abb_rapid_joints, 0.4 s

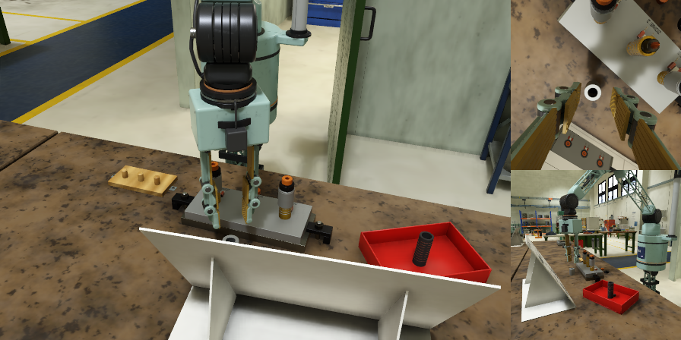R joints -20 52 82 0 47 -14, 881 305 106, -2 -1 -100, -56 83 1, 49. Torso joints 222. Camera 1493 550 624, -80 -26 -54, -32 95 1
MoveAbsJ [-19.7,52.5,81.7,0.1,47.2,-14.3], vmax, fine, tool0;
g_MoveTo 49.1;
Set_torso [221.9];

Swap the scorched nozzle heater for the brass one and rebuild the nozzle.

MoveAbsJ [-19.6,53.7,81.6,0.0,44.7,-18.4], vmax, fine, tool0;
